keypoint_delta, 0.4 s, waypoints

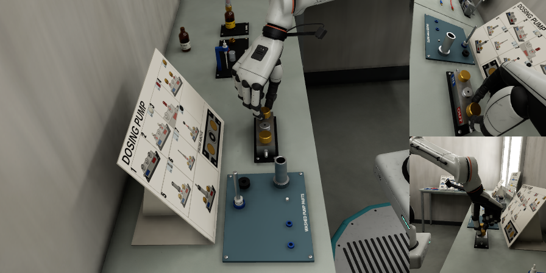R 62 725 922, -1 100 1, -70 0 -71, 13, tips 16 41 177, 27 88 178, 9 63 99, -14 58 89, -30 58 80. Camera 793, -9 65 75, 99 14 0

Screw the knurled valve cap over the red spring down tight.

R500500500505499504497499496t507495500i494506500m500500500r500500500l500500500
